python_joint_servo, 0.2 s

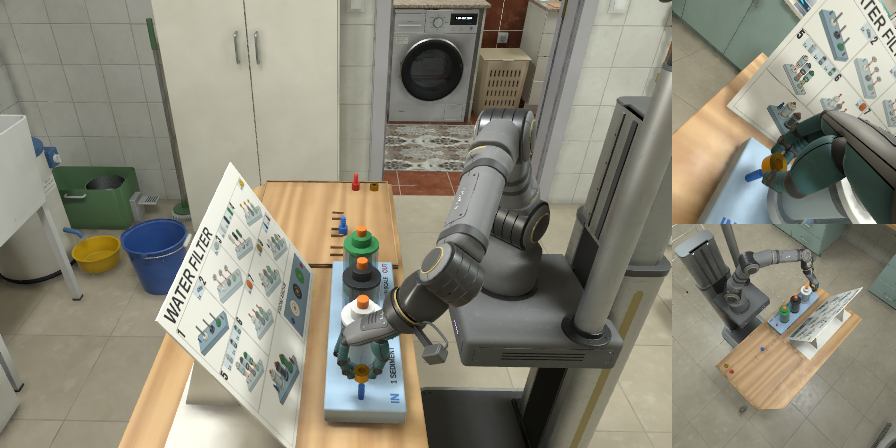R joints -43 25 23 86 -49 68 92, 382 376 98, 0 0 -100, 98 -19 0, 16, tips 13 25 104, 20 55 105, 5 54 105. Torso joints 458. Base. Camera 408 883 684, 2 -84 -55, -100 -2 0
arm.servo_j([-0.754, 0.433, 0.394, 1.497, -0.859, 1.188, 1.605])
arm.gripper.move(0.016)
arm.move_thumb(0.013, 0.025, 0.104)
arm.move_index(0.020, 0.055, 0.105)
arm.move_middle(0.005, 0.054, 0.105)
torso.move(0.458)
base.move(0.000, 0.000, 0.000)

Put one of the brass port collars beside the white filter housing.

arm.servo_j([-0.755, 0.438, 0.388, 1.524, -0.868, 1.162, 1.628])
arm.gripper.move(0.001)
arm.move_thumb(0.013, 0.034, 0.102)
arm.move_index(0.019, 0.050, 0.104)
arm.move_middle(0.005, 0.049, 0.104)
